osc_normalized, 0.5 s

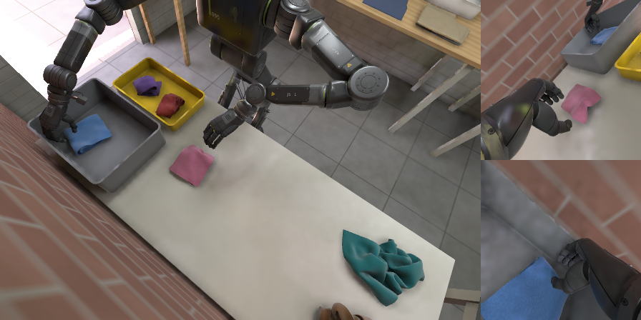R 694 -272 81, 9 1 -100, 99 10 9, 36, tips 15 21 124, 21 72 125, 4 73 125, -12 73 122, -27 75 109. L 377 202 152, 22 -10 -97, -90 37 -24, 49, tips 15 -15 124, 21 -79 125, 4 -80 126, -13 -79 121, -27 -82 109. Base. Camera 706 493 892, -38 -20 -90, -60 80 7

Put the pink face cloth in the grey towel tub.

[-0.148, 0.126, 0.276, 0.009, -0.077, -0.006, 0.22, 0.000, 0.000, 0.000, 0.000, 0.006, 0.000, 0.000, 0.006, 0.000, 0.000, 0.006, 0.000, 0.000, 0.010, 0.000, 0.000, 0.000, 0.000, 0.000, 0.000, 0.000, -0.04, 0.000, 0.000, 0.000, 0.000, 0.000, 0.000, 0.000, 0.000, 0.000, 0.000, 0.000, 0.000, 0.000, 0.000, 0.000, 0.000, 0.000, 0.000]
